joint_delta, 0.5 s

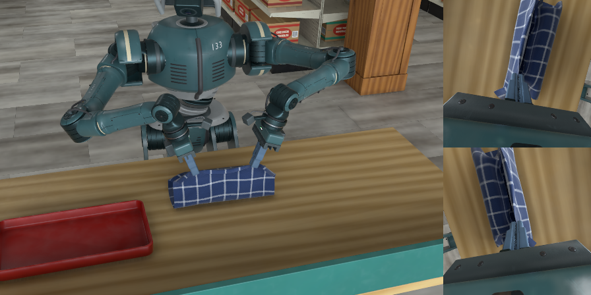R joints 70 32 -58 97 -95 95 -29, 478 -84 107, 1 34 -94, 100 -2 1, 2. L joints 98 38 -95 96 -73 72 -35, 482 89 109, 0 -35 -94, -100 1 0, 2. Torso joints 361. Base. Camera 1722 -319 944, -83 21 -52, 24 97 1

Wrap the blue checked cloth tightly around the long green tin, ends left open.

R435576503730500483641498 L511586470730443446642498 B500500500
